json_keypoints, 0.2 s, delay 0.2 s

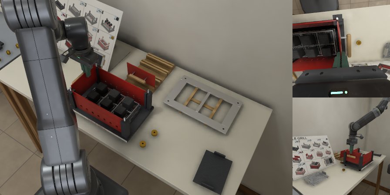R 449 284 144, 0 0 -100, -1 100 0, 3. Base. Camera -95 -343 984, 53 33 -78, 55 -84 2
{"arm": {"points": [448.5, 284.5, 264.5, 449.0, 272.8, 144.5, 448.8, 295.6, 144.4]}, "base": [0.0, 0.0, 0.000]}

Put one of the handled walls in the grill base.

{"arm": {"points": [449.0, 284.0, 241.9, 449.2, 273.8, 121.9, 449.0, 293.8, 121.9]}, "base": [0.0, 0.1, 0.000]}
